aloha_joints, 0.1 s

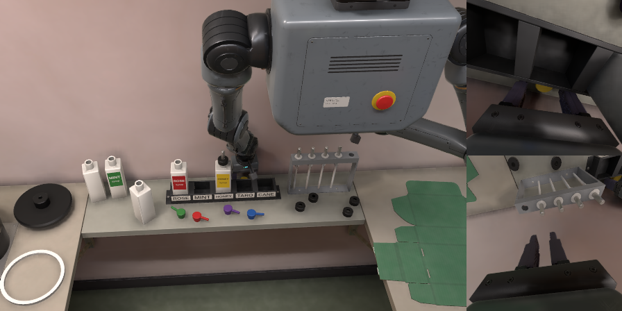R joints -15 31 -39 120 20 -68 29, 345 -165 304, 45 1 -89, 0 100 1, 24. L joints 16 1 -29 30 -6 -37 38, 400 166 19, 12 1 -99, -9 100 0, 62. Torso joints 764. Base. Camera -810 295 1336, 71 -5 -70, -7 -100 1
[0.281, 0.023, -0.510, 0.519, -0.112, -0.650, 0.658, 0.66, -0.268, 0.536, -0.685, 2.087, 0.348, -1.186, 0.514, 0.26, 0.764, 0.000, 0.000, 0.000]

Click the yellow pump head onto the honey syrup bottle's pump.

[0.279, 0.024, -0.514, 0.527, -0.112, -0.658, 0.656, 0.78, -0.268, 0.536, -0.686, 2.087, 0.349, -1.187, 0.514, 0.26, 0.764, 0.000, 0.000, 0.000]
